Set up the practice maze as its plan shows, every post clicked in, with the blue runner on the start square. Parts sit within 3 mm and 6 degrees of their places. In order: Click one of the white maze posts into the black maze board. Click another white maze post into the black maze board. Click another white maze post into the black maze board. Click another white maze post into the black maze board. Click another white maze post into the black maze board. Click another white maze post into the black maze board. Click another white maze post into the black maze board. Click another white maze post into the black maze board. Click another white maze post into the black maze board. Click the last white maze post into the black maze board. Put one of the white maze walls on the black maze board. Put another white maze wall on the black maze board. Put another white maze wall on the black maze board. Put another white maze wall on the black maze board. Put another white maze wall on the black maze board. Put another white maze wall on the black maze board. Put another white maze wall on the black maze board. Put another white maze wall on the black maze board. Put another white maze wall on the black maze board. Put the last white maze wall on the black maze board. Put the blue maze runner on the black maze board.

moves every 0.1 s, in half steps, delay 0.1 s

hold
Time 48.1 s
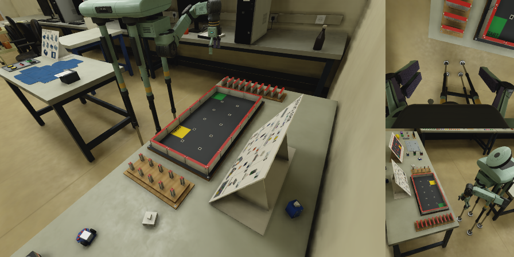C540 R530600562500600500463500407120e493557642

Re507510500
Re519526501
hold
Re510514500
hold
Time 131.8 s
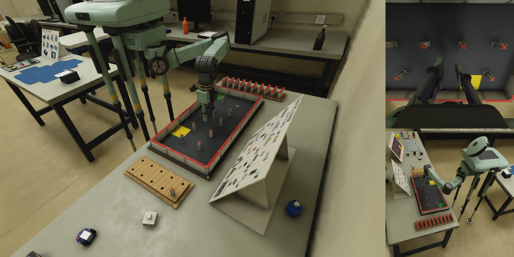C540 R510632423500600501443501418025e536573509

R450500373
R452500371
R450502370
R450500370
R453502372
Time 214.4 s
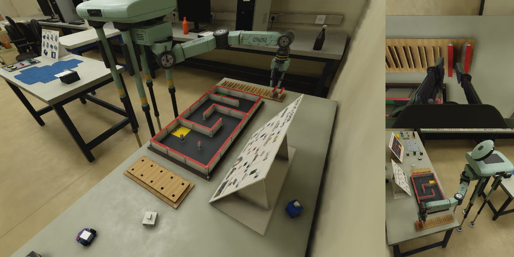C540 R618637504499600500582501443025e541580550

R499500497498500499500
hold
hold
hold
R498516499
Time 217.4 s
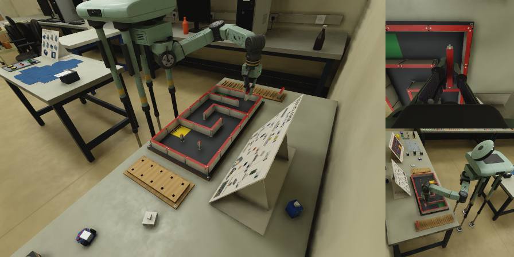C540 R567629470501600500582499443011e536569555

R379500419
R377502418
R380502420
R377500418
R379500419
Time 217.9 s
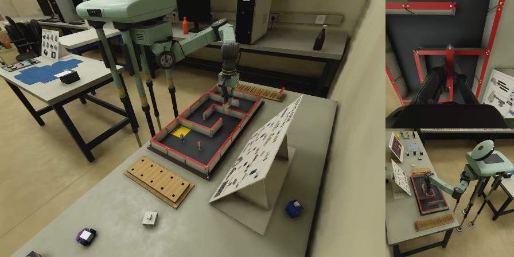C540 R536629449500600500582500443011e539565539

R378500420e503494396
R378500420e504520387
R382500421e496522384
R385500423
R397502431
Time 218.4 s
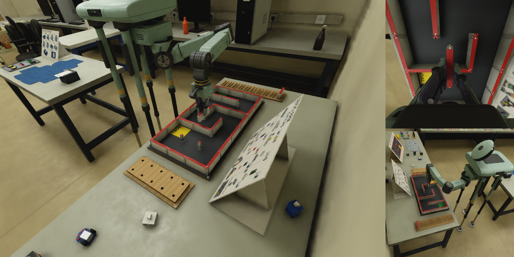C540 R504629429500600500582500443011e540565511

R429510452
R460518473
R487516491
R497508498
hold
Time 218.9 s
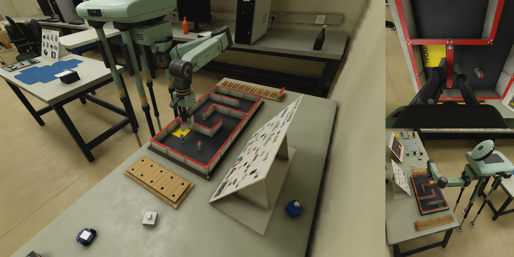C540 R487632418500600500582500443011e535565494

hold
R500508500
R500518500
R500526500
R500528500
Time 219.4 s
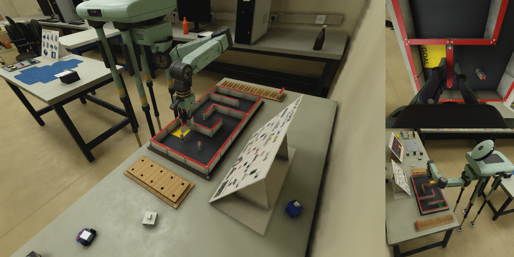C540 R487634418500600500582500443011e535566494

R500536500
R500542500
R500540500
R500532500
R500518500
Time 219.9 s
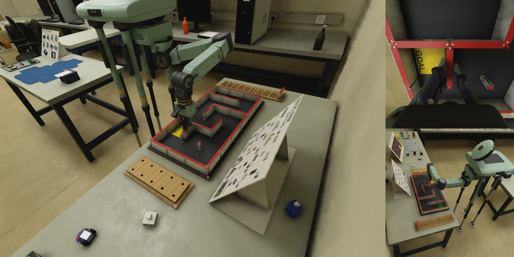C540 R487644418500600500582500443011e536571493

hold
hold
R500502500
hold
hold
hold
R500500500
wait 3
R500500500500500500514
hold
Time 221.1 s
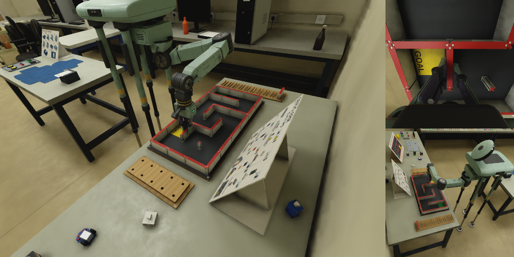C540 R487644418500600500582500443012e536571493

hold
hold
R500498500
R500486500
R504470501
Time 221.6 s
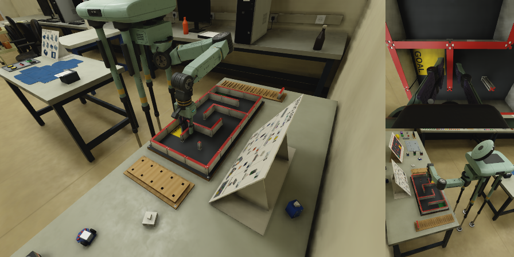C540 R487644418500600500582500443025e536571493

R519446511
R542434523
R576454544
R604484560
R620500569
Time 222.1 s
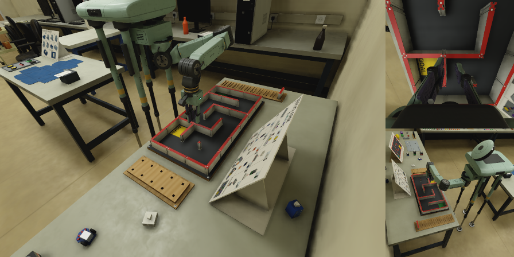C540 R499632424500600500582500443025e538566502

R622500570
R619500570
R616500568
R619502567
R617500566
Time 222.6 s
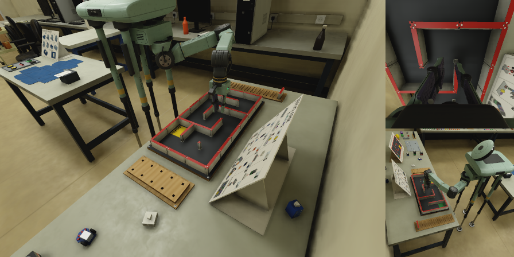C540 R530632442499600499582500443025e542569530

R620500569
R617500566
R620502569
R619500570
R614500567
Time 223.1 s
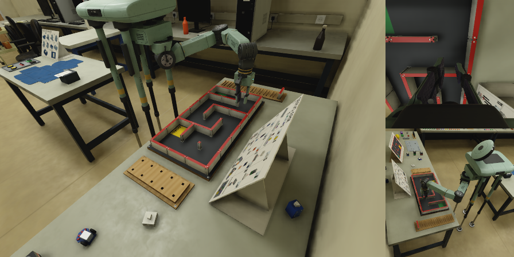C540 R561632460499600499582500443025e540573547

R617500566
R615502565
R620500569
R619500567
R617500566
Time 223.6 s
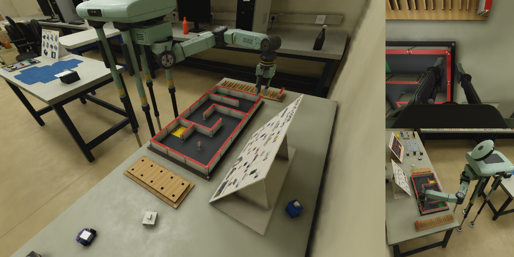C540 R592632478499600499582500443025e539576552

R617502566
R615502562
R606506557
R590514549
R558526529
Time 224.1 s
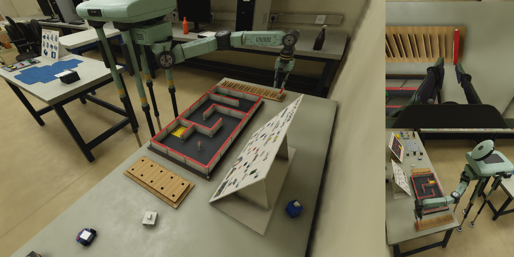C540 R622633495499600499582501443025e543579540

R525532510
R507522500
hold
hold
R499500497
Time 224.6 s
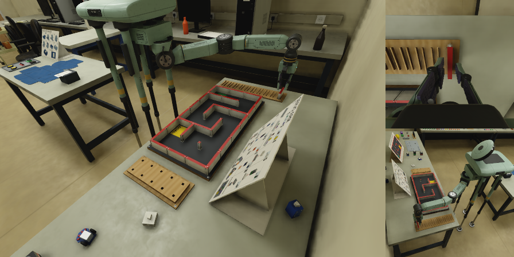C540 R627638498500600500582500443025e544583534

hold
hold
hold
R499500497
hold
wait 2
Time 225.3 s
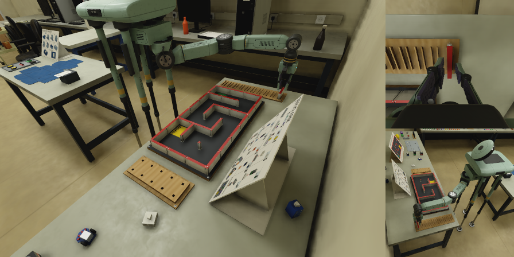C540 R627638497500600500582500443025e544583534

R500516500
R500530500
R500538500
R500532500500500500475
R500520500
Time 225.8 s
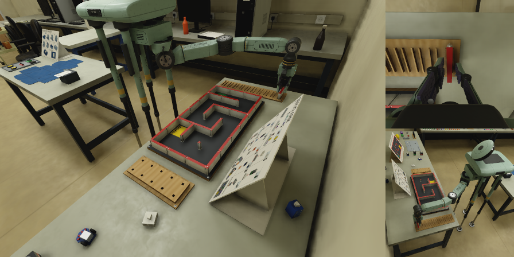C540 R627643497500600500582500443025e544585535

hold
hold
hold
hold
hold
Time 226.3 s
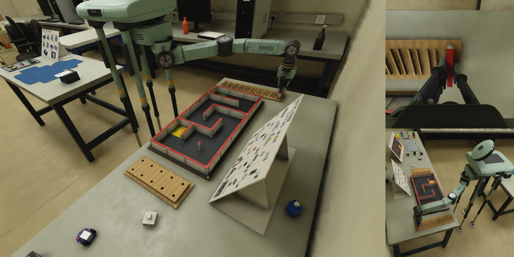C540 R627646497500600500582500443012e544587535

R500500500
R500498500
R500484500
R498464499
R493430496
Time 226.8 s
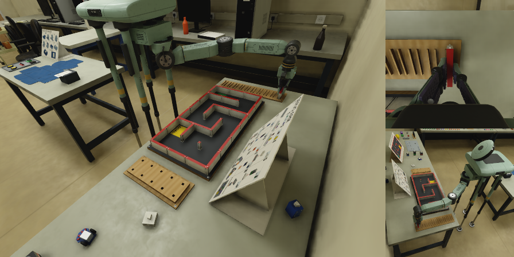C540 R627645497500600500582500443011e544586535

R483410486
R451430458
R418468428
R399496413
R396500411
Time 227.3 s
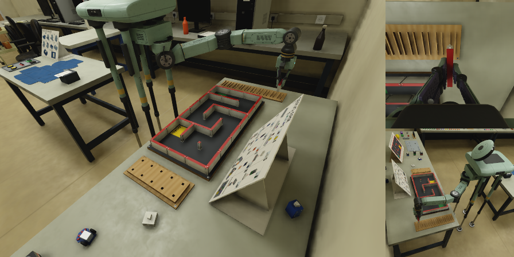C540 R617629489501600500582499443011e542577540

R396502411
R395502408
R395502408
R394500407
R396500411
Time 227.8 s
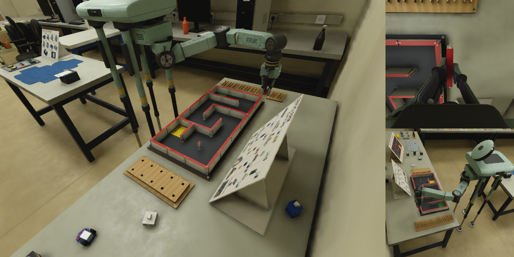C540 R590629465501600500582500443011e542574542

R396502411
R397502409
R394500407
R395500408
R398500412
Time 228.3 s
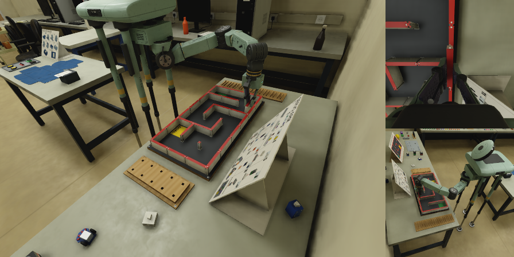C540 R562629442500600500582500443011e542572530

R393500409
R395500408
R397500409
R396500411
R396500411
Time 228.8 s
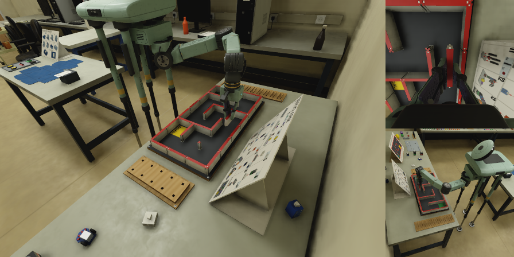C540 R535629418500600500582500443011e540570508

R398500412
R395500408
R397500409
R406500418
R412500427
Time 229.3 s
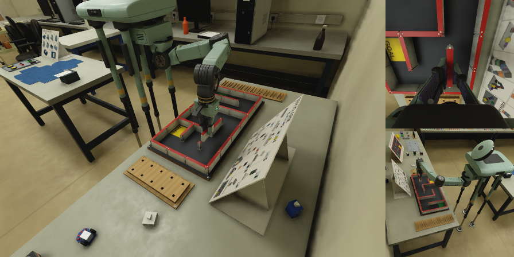C540 R507629394500600501582501443011e531570482

R442510449
R467518470
R491518489
R498508499
hold
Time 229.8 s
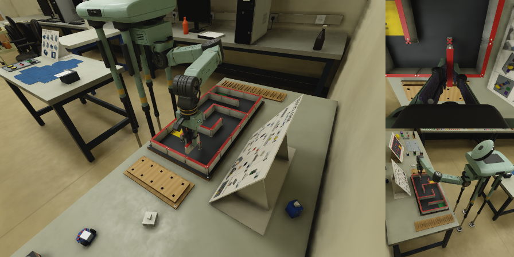C540 R494632383500600500582500443011e522572468

hold
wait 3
R502500501
hold
hold
hold
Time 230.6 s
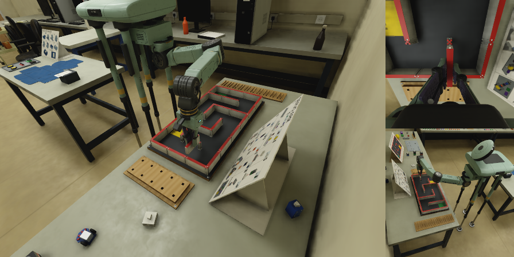C540 R494632383500600500582500443011e522572469

R500506500
R498516499
R498524499
R500530500
R500536500
R500542500
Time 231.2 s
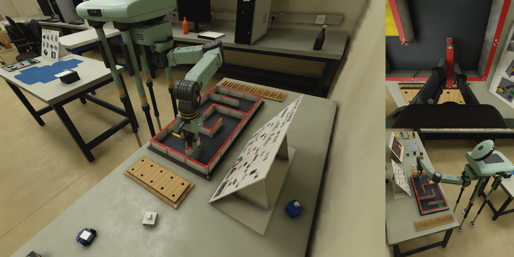C540 R494636383500600500582500443011e523574468

R500540500
R500532500
R502518501
hold
hold
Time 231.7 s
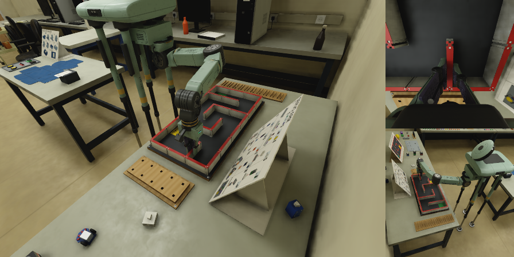C540 R494644383500600500582500443011e523578468

R500500500
hold
hold
hold
R500502500500500500514
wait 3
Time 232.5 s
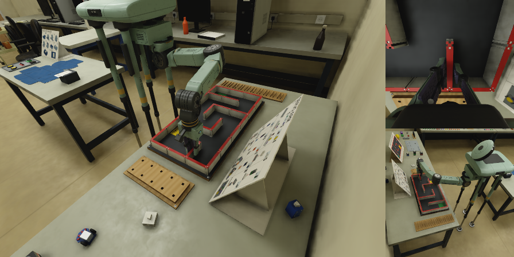C540 R494645383500600500582500443021e523578468

hold
hold
R500494500
R500482500
R500460500
R500426500
